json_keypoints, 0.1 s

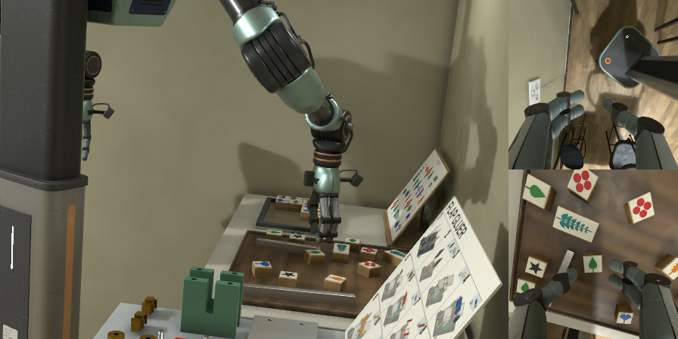R 270 -458 74, 0 0 -100, -62 -78 0, 44, tips 0 -31 146, 12 30 146, -12 30 146. L 220 229 119, 0 0 -100, -82 -58 0, 25, tips 0 22 145, 12 -21 146, -12 -21 146. Base. Camera -1197 -1247 560, 81 54 -21, 57 -82 9
{"right": {"points": [269.6, -457.7, 193.9, 290.1, -432.5, 74.0, 249.9, -482.7, 73.8], "thumb": [0.0, -31.4, 145.5], "index": [11.5, 30.2, 146.4], "middle": [-11.5, 29.9, 146.4]}, "left": {"points": [220.4, 228.5, 238.6, 201.5, 215.9, 118.6, 238.6, 242.1, 118.6], "thumb": [0.0, 22.0, 145.4], "index": [11.5, -20.6, 146.3], "middle": [-11.5, -20.6, 146.3]}, "base": [0.0, 0.0, 0.000]}

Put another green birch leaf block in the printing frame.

{"right": {"points": [268.9, -457.4, 165.1, 289.4, -431.9, 45.3, 249.1, -482.4, 45.0], "thumb": [0.0, -31.2, 145.5], "index": [11.5, 30.4, 146.4], "middle": [-11.5, 29.5, 146.5]}, "left": {"points": [220.1, 228.4, 238.7, 201.0, 215.6, 118.7, 238.6, 242.0, 118.7], "thumb": [0.0, 22.8, 144.9], "index": [11.5, -20.7, 146.2], "middle": [-11.5, -20.7, 146.2]}, "base": [-0.1, 0.0, 0.000]}
